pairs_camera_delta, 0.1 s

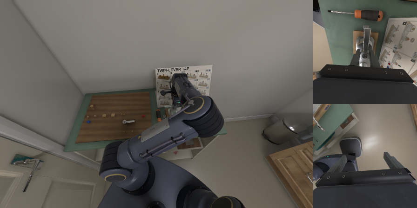R 470 106 294, 0 62 78, 90 34 -26, 110. L 122 13 752, 0 62 79, -11 -78 61, 26. Base. Head 25 52. Camera 1583, 0 -62 -78

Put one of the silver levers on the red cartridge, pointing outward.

R: position x=+0 y=+0 z=+0 rotation rx=+0.0 ry=+0.1 rz=+0.0 | L: position x=-3 y=+6 z=+2 rotation rx=+5.0 ry=+3.5 rz=-2.7 grip=-26 | base forward=+0 left=+0 turn_left=+0.0
